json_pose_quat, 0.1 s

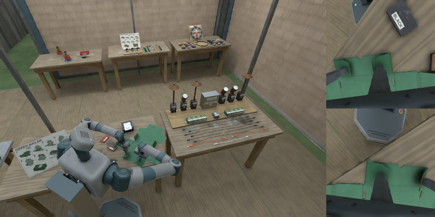R 467 -63 22, 0 21 -98, 0 98 21, 0. L 463 87 46, 0 -14 -99, 0 99 -14, 0. Base. Camera -248 -691 1474, 68 35 -65, 45 -89 -1
{"right": {"position": [0.467, -0.063, 0.022], "rotation": [0.000, -0.002, 0.995, 0.104], "gripper": 0.000}, "left": {"position": [0.463, 0.087, 0.046], "rotation": [0.001, -0.002, 0.997, -0.071], "gripper": 0.000}, "base": [0.000, 0.000, 0.000]}

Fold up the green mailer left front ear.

{"right": {"position": [0.467, -0.063, 0.018], "rotation": [-0.001, -0.002, 0.995, 0.103]}, "left": {"position": [0.464, 0.077, 0.024], "rotation": [0.001, -0.003, 0.995, -0.101]}}
